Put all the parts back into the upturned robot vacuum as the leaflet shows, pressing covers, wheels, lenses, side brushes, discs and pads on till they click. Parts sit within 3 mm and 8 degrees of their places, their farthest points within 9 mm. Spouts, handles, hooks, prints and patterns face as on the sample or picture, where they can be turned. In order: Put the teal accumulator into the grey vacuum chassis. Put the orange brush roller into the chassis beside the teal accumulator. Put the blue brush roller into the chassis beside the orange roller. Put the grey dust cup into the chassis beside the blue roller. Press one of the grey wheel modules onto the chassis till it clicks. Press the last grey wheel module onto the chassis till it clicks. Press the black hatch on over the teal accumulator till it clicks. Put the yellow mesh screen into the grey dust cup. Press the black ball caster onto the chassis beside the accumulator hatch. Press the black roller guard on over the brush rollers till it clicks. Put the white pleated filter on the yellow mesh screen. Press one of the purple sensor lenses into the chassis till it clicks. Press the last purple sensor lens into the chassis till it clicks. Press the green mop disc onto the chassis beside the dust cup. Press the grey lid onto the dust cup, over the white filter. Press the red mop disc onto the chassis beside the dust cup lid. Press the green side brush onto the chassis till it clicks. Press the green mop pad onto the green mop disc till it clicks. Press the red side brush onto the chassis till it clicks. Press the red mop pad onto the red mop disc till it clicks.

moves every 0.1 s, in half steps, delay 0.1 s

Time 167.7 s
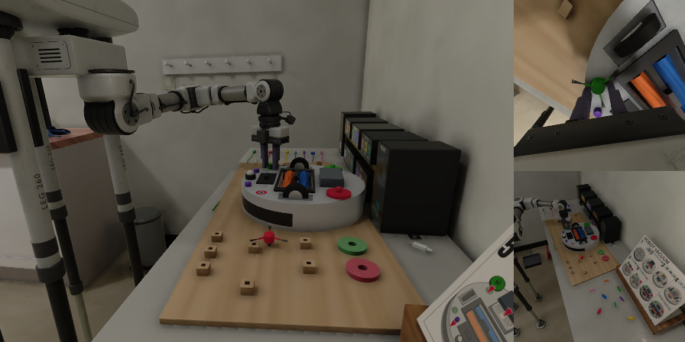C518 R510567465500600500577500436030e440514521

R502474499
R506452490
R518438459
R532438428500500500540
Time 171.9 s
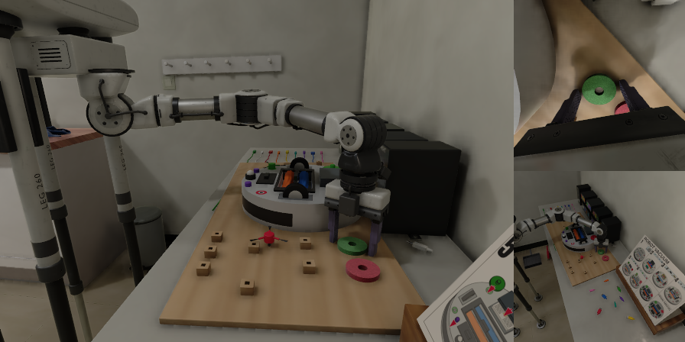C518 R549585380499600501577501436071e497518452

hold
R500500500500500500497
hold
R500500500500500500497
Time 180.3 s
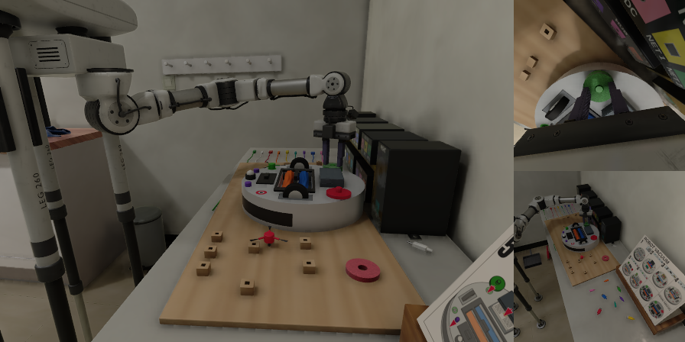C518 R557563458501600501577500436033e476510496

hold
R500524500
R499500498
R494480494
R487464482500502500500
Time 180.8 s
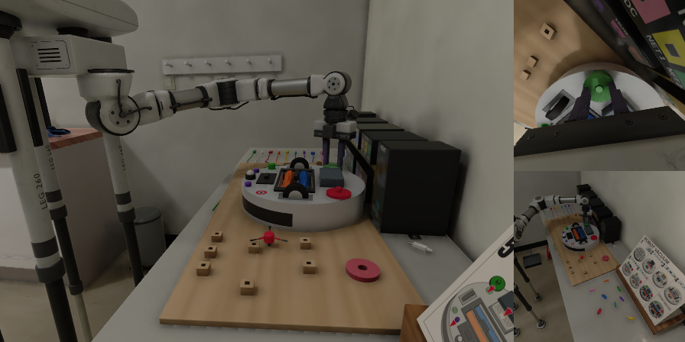C518 R557563458499600501577501436033e476509496

R468464454500506500500
R449478426500510500503
R439490408500514500500
R433496403500516500500
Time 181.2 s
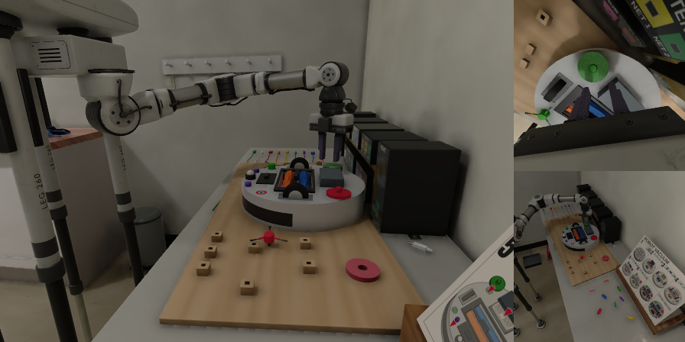C518 R550557449499600501574501433034e475506496

R431500399498518501500
R431500399498520501500
R432500401498520501500e521504476
R432500401500520500500
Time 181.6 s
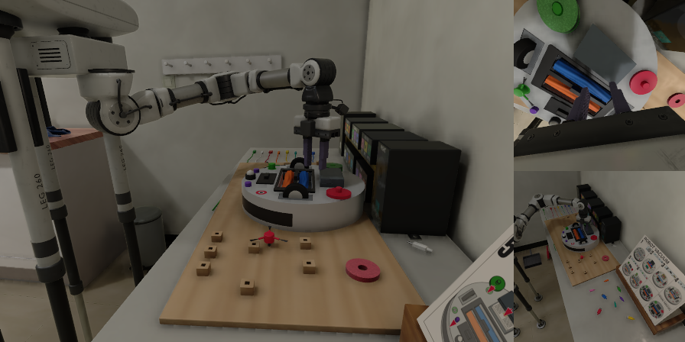C518 R536557428500600501565501424037e477504494

R432502401500520500500
R431500399500520500500
R432500401498520501500
R432504401498518501500
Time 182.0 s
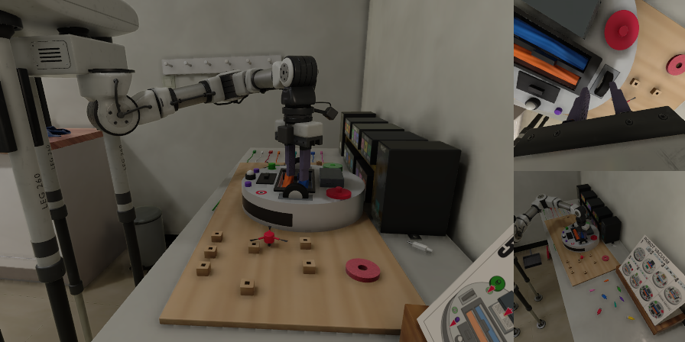C518 R522557407500600501553501415037e482504486

R434518404498514501500
R438534411500510500500
R455558436500506500500
R475572461
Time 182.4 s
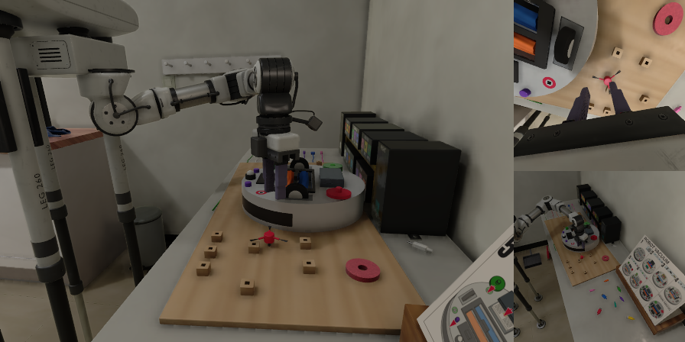C518 R509560387500600501544500410037e489504474

R490564483
R497542495
R500520500
hold
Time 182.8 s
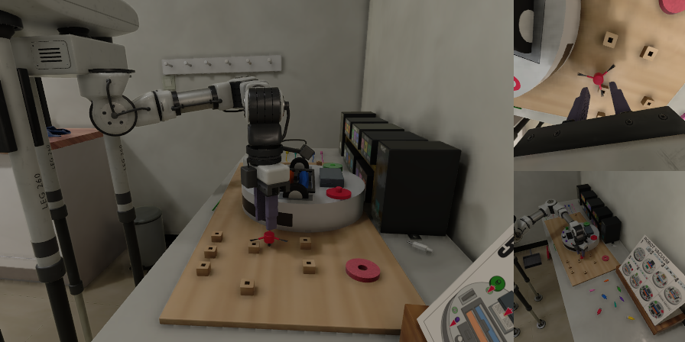C518 R505573382500600501543501410037e492510470

hold
hold
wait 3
R498512501
R498524501
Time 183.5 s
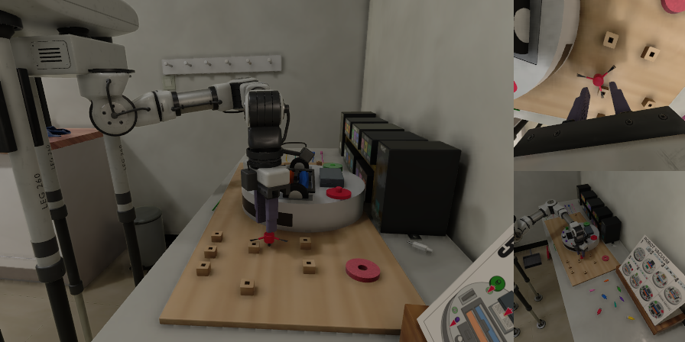C518 R505573382500600500543500410037e492510470

R500528500
R500524500
R500522500
R500518500
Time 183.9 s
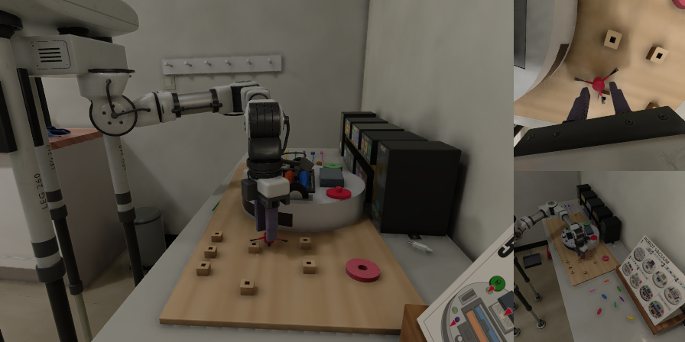C518 R505579382500600501543500410037e492512470

R500510500
hold
hold
R500500500500498500463
hold
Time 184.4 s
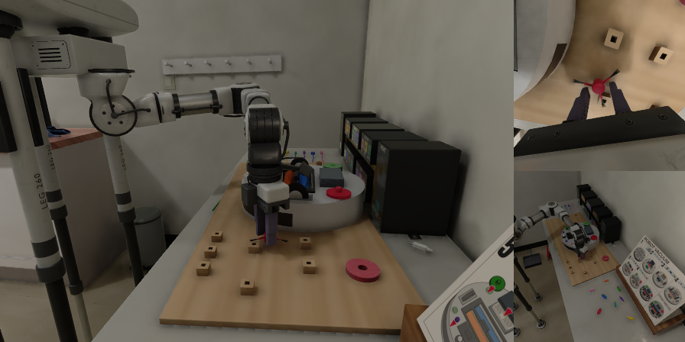C518 R505581382500600500543500410037e492514470

hold
hold
hold
hold
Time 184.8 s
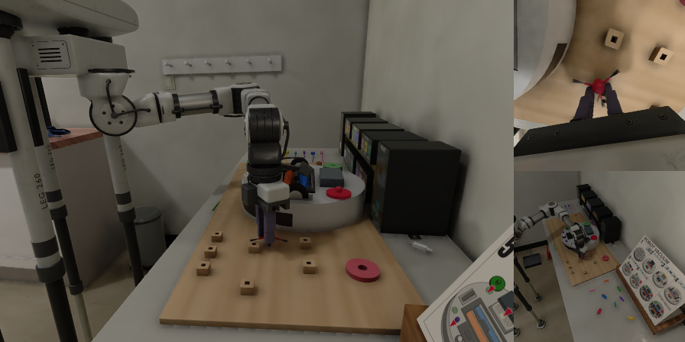C518 R505581382500600500544500410020e492514470

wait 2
R500486500
R500466500
R500442504500498500500
R498424513500492500500
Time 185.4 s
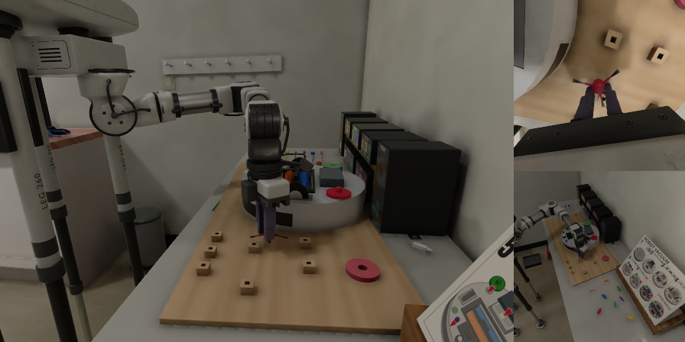C518 R505578382500600500544500410020e492512470

R497410534501478502500
R494408560501464502500
R493434590500454500500e452472580
R491468610500454500500e439490597
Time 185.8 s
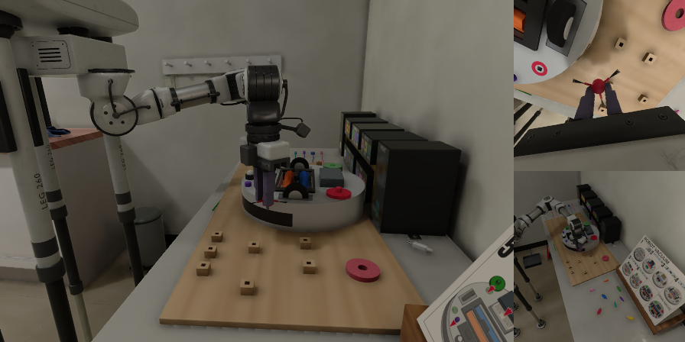C518 R504560389500600501557500418020e488502477

R490500613500464500500
R491518598501476502500
R495530561
R498530524
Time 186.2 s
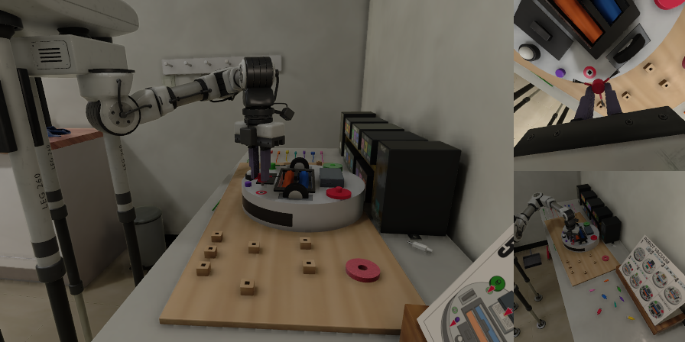C518 R502558411500600500576500435020e474502496

R500520504
hold
hold
hold
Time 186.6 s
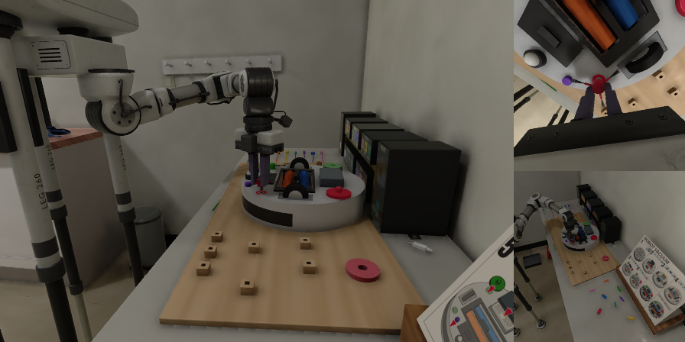C518 R502562414500600501577501436020e473504498

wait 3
R500504500500502500500
R500506500500504500500
R500510500500504500500
R500512500
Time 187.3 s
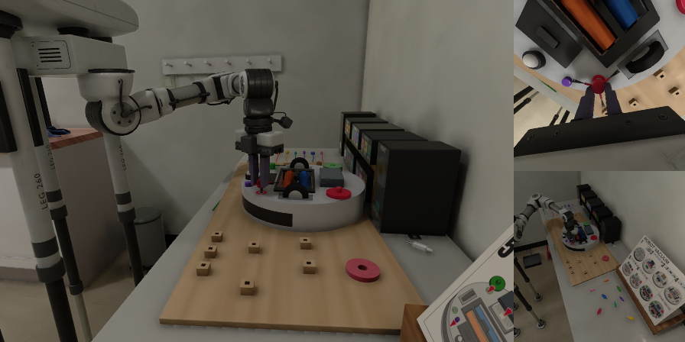C518 R502563414500600501576501435020e473505498

R500510500
hold
hold
R500500500
R500498500
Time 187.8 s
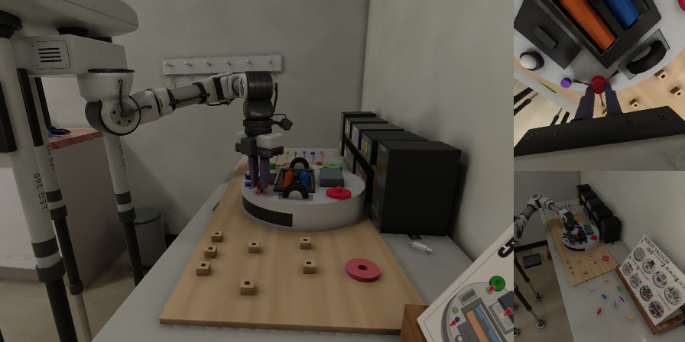C518 R502564414500600501575501434020e473505498

R499496498
R499498498
R499502498
R500506500
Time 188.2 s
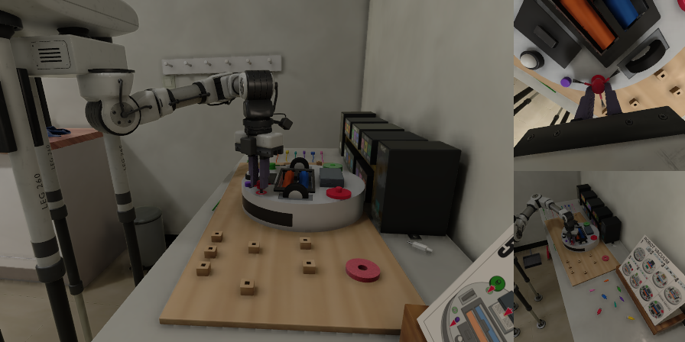C518 R502563414500600501575501434020e473505498

R500506500
hold
hold
hold
R500508500
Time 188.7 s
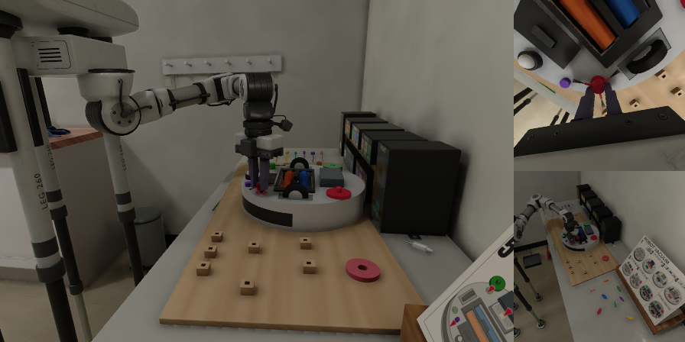C518 R502564414500600501575501434020e473506498

R500518500
R500522500
R502522499
R502532499
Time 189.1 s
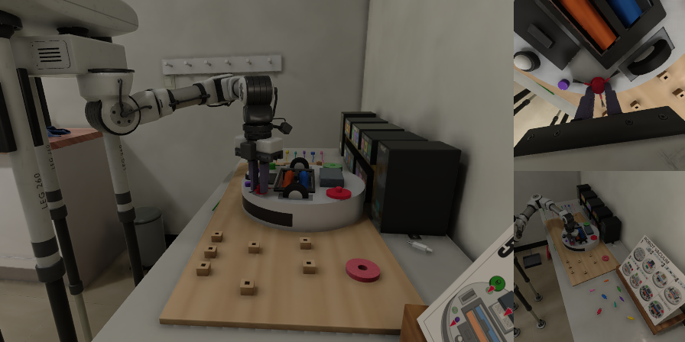C518 R502566414500600501576500434020e473506498

R500538500
R502538499
hold
hold
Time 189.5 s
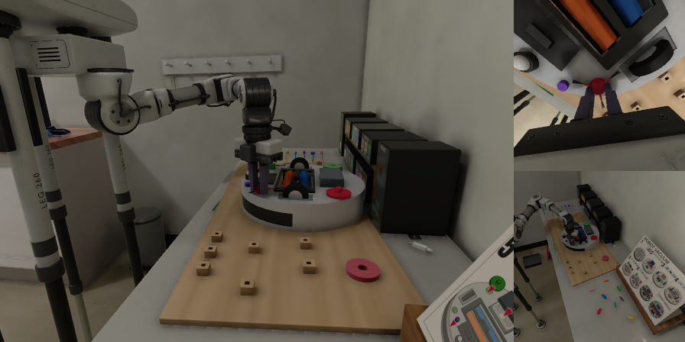C518 R502567414501600501576500435020e473507498

hold
R502518499
R502504499498500501510
R502502499
hold
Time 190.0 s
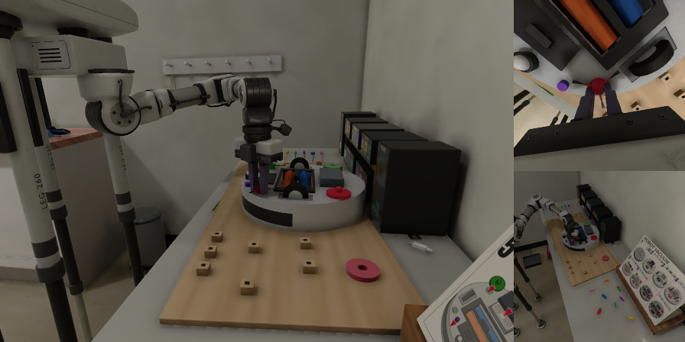C518 R502567414501600501576500435020e473507498

hold
hold
hold
R498496501
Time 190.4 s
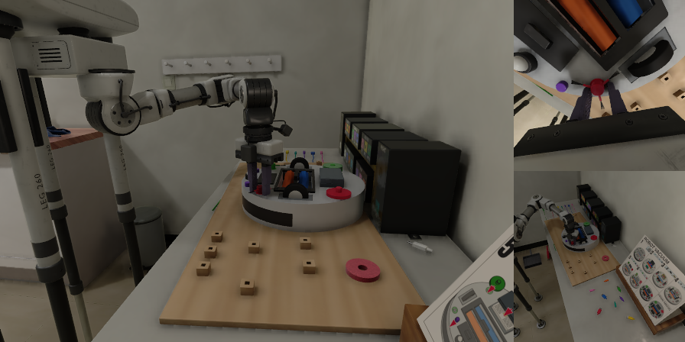C518 R502567414501600501576500435030e473507498

R500476500
R502454496
R517438478
R534436456501500502540
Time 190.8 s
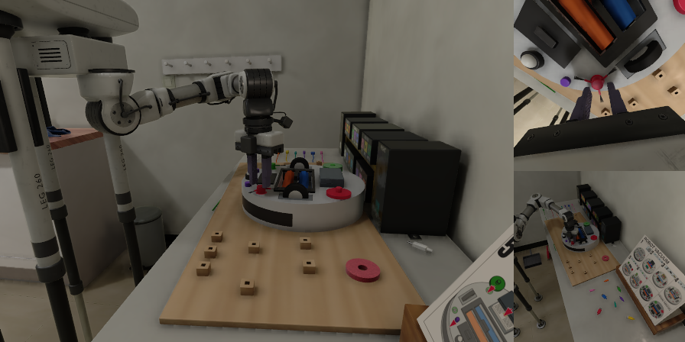C518 R502561413501600501576500435030e473504498

R557456431501500502540
R572484413500500500540
R578500405500500500540
R580502404500500500527
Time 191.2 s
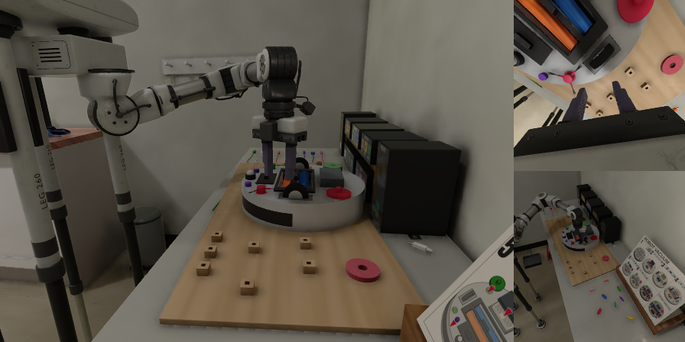C518 R515553398500600501576501435054e483500484

R580502404
R580502404
R581510405
R579522406
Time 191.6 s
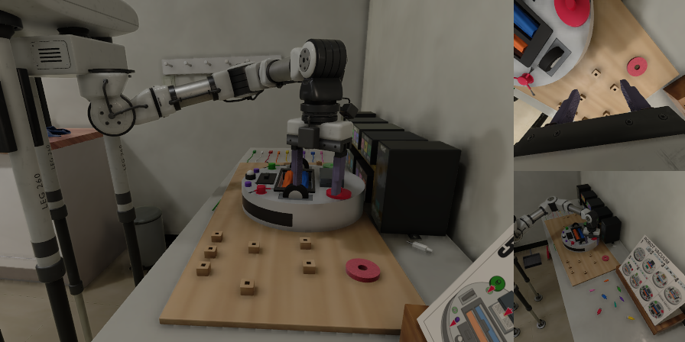C518 R532553378499600501576502435074e493500461

R571546416
R560572429
R542590454
R524594474
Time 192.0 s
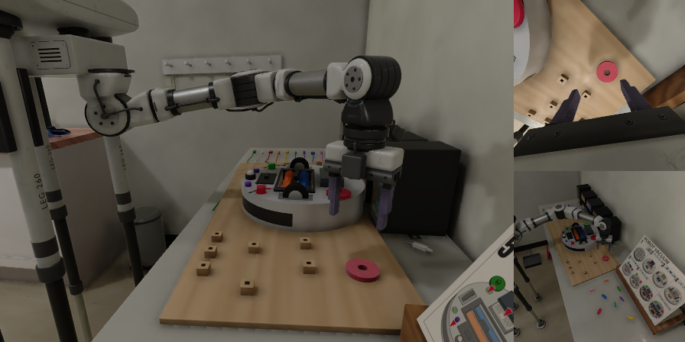C518 R546564362499600501576502435074e498506439

R510574489
R505546497
R503522501499500498500
hold
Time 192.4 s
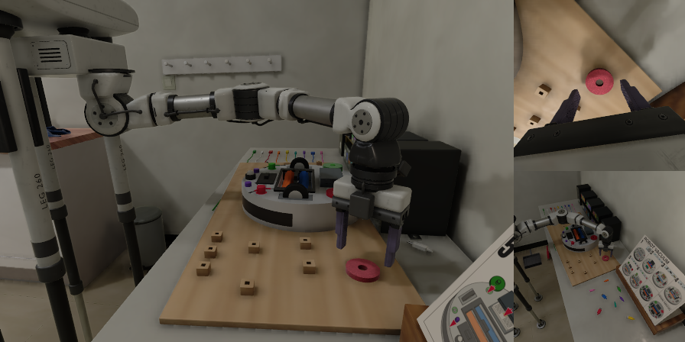C518 R548577360499600501576501435074e499514434

hold
hold
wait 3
R499512498
R499524498
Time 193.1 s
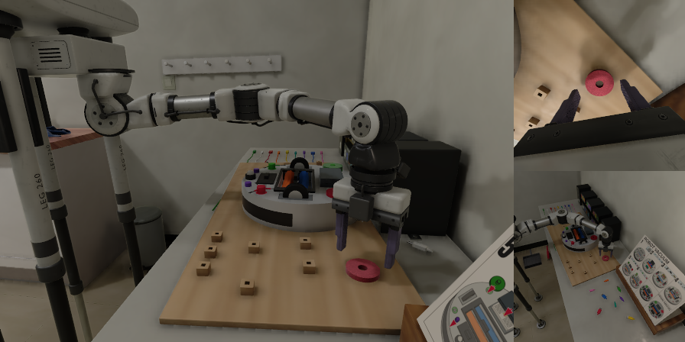C518 R548578360500600501576501435074e499514434

R499530498
R500526500
R500520500
R500516500
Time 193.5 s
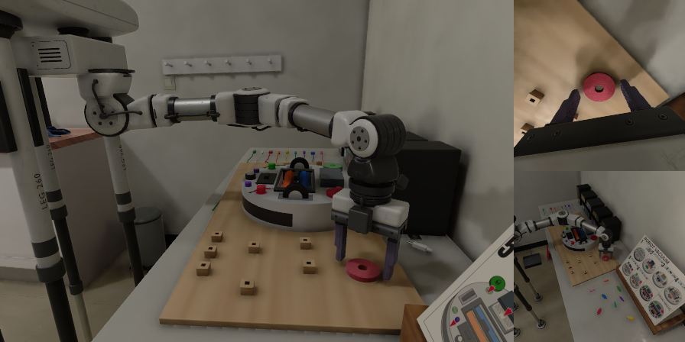C518 R548583360500600501576501435074e499517434

R500510500
hold
hold
R500500500500500500497
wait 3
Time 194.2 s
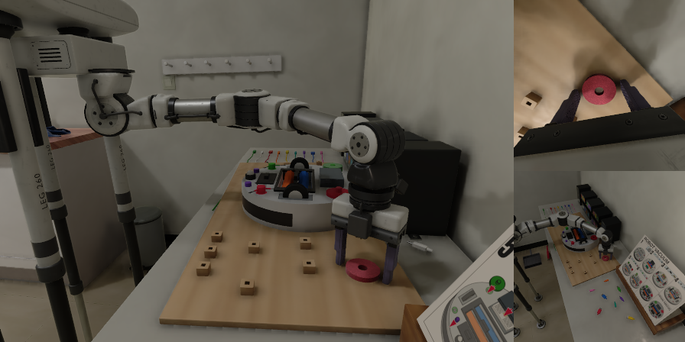C518 R548585360500600501576501435074e499518434

hold
R500500500500500500497
hold
R500500500500500500497
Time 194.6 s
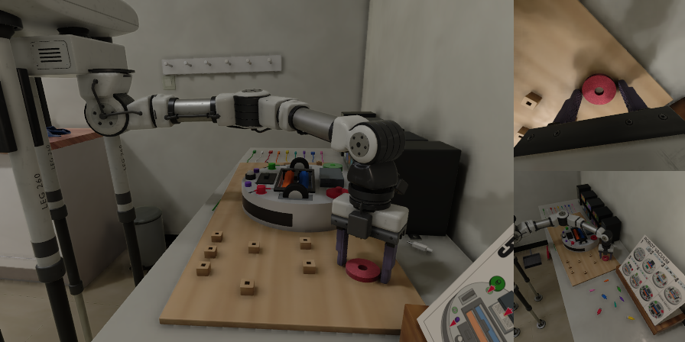C518 R548585360500600501576501435068e499518434

hold
R500500500500500500497
hold
R500500500500500500497
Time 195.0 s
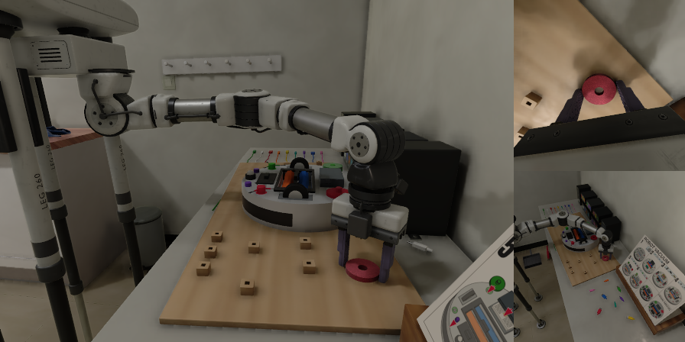C518 R548585360500600501576501435062e499518434

hold
R500500500500500500497
hold
hold
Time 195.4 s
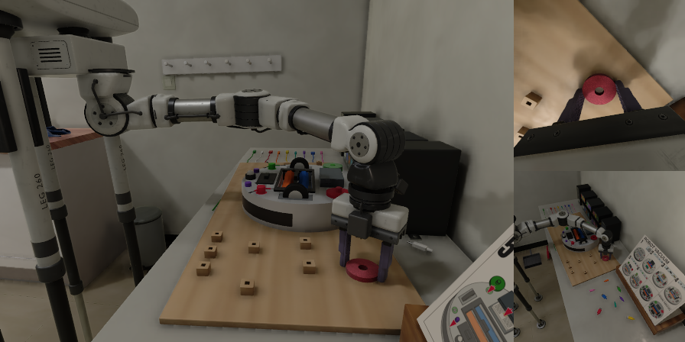C518 R548585360500600501576501435057e499518434

hold
hold
R500488500
R498470501
R499450503
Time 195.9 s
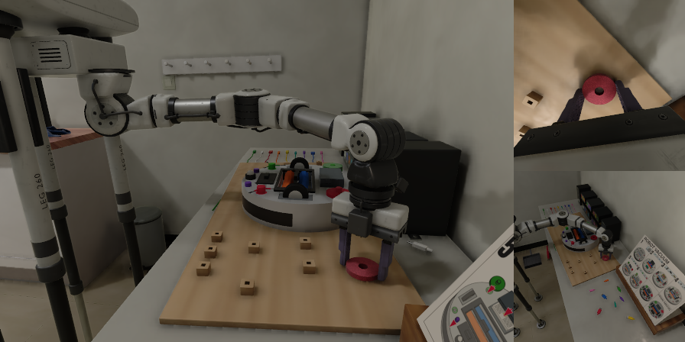C518 R548583360500600501576501435057e499518434

R501434509
R502414522
R501402541
R501410564
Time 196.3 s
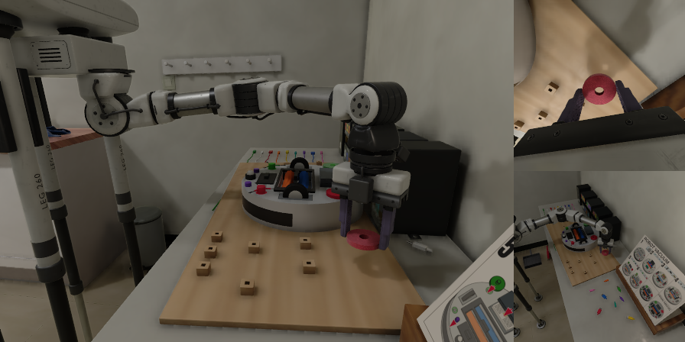C518 R548568363500600501576501435057e498511436

R503430587
R504458605
R505480614
R504494616
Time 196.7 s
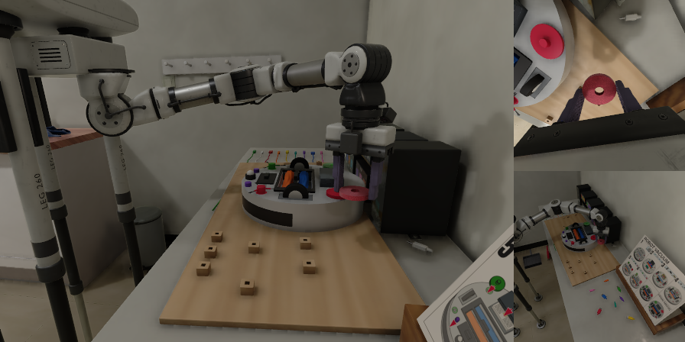C518 R548555382500600501576500435057e496503451

R503502615
R503514603
R503524587
R502528550
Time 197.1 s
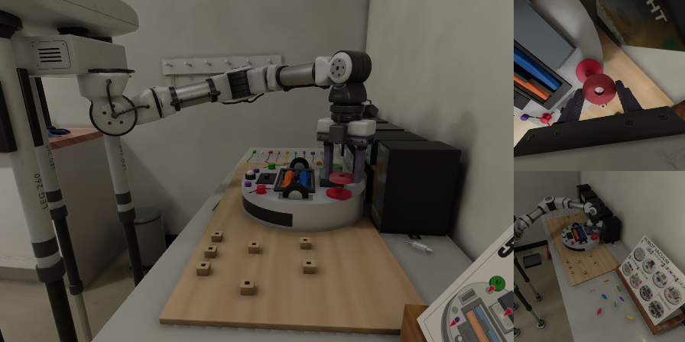C518 R548557405500600501576500435057e491503470

R502528520
R501518502
hold
hold
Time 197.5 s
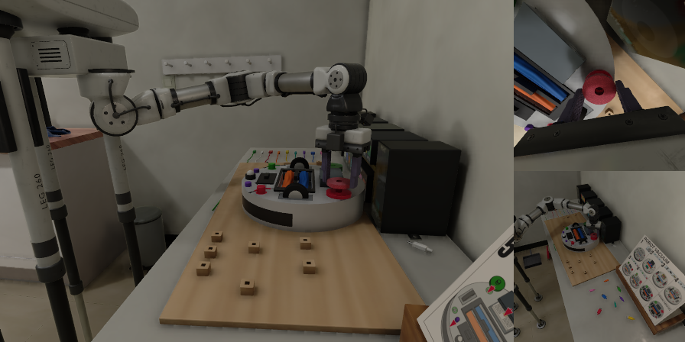C518 R549561409500600501576501435057e489505475

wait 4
R499502498
R499506498
R499512498
R500512500
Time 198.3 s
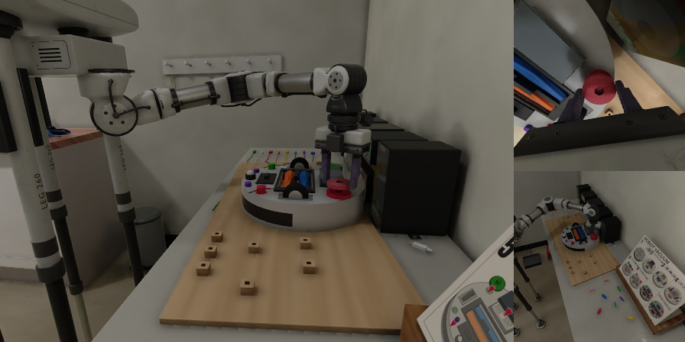C518 R549562409500600501576501435057e489505475

R500508500
hold
hold
hold
R500506500
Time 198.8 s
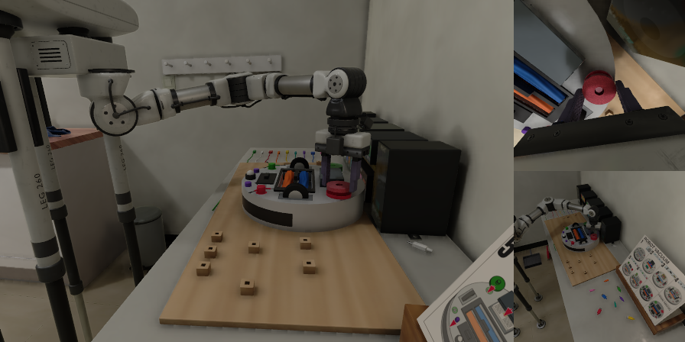C518 R549563409500600501576501435057e489506475

R500512500500500500509
hold
R500504500
R500500500
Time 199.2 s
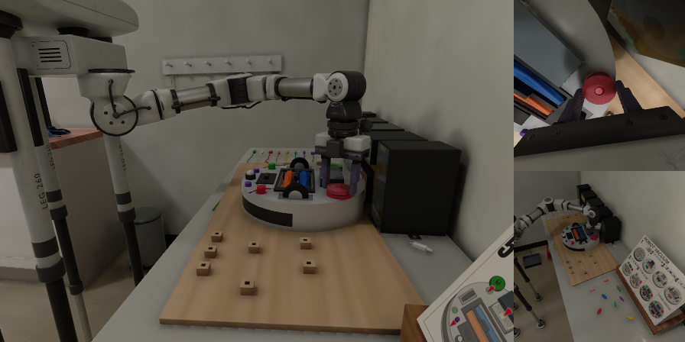C518 R549565409500600501576501435062e489507475

hold
R501494502
R501490502
R500486500
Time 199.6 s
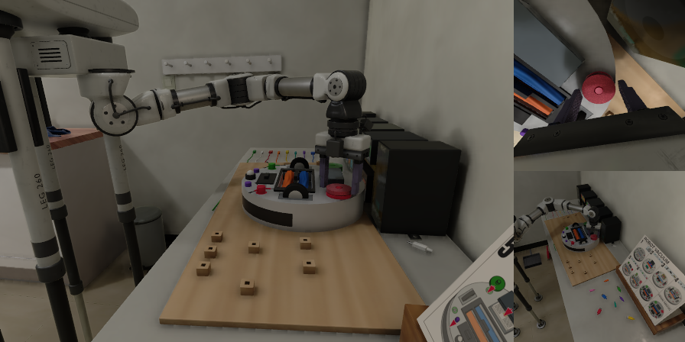C518 R549564409500600501576501435066e489507475

R500488500
R500492500
hold
hold
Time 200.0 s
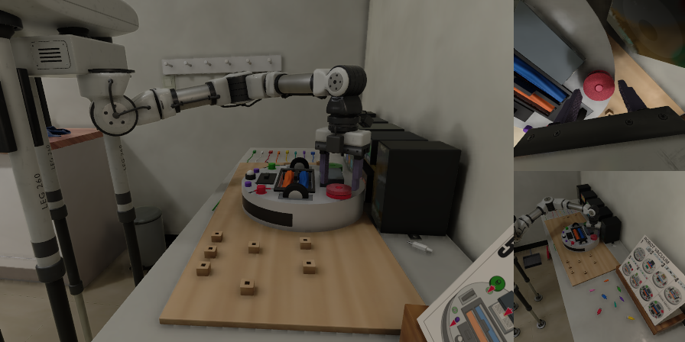C518 R549562409500600501576501435066e489506475

R500500500500500500468
hold
hold
hold
hold
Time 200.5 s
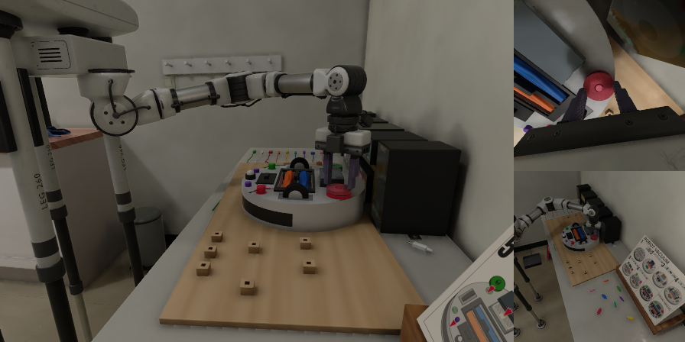C518 R549562409500600501576501435041e489506475

hold
R500502500
R500508500
R500516500
R500522500
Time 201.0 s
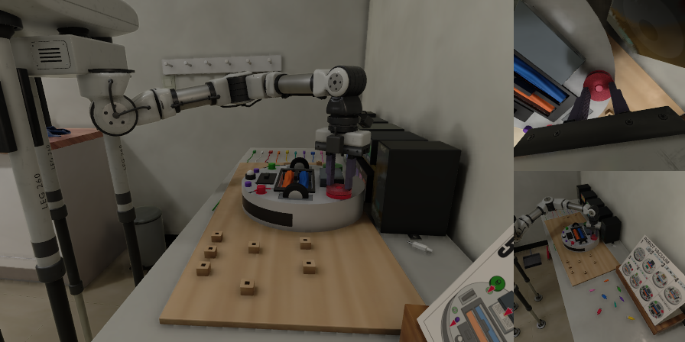C518 R549563409500600501576501435034e489506475

R500530500
R500542500
R500546500
R500546500
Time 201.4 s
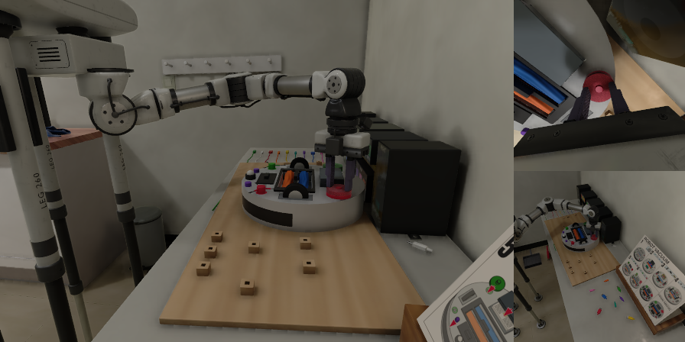C518 R549563409501600501576500435034e489507475

hold
hold
R500522500
R500498500
R500474500
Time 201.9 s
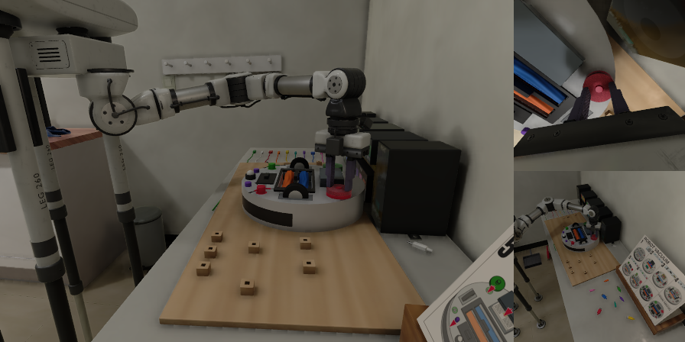C518 R549563409500600501576501435034e489506475

R497446502
R487414505
R473398514500500500540e481456516
R443408529500500500540
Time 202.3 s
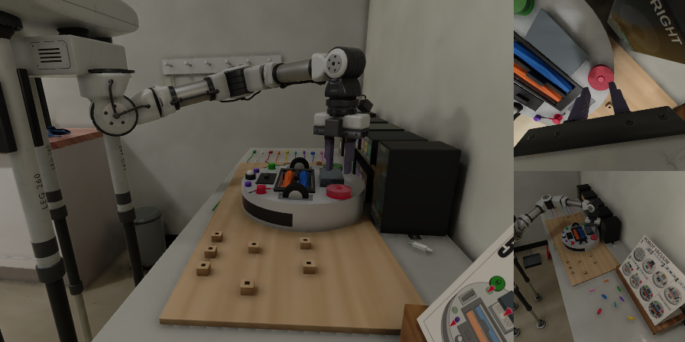C518 R547550410500600501576501435034e488501475

R414430544500500500540
R397454554500500500540
R389474556498500501540
R385484557499500503540
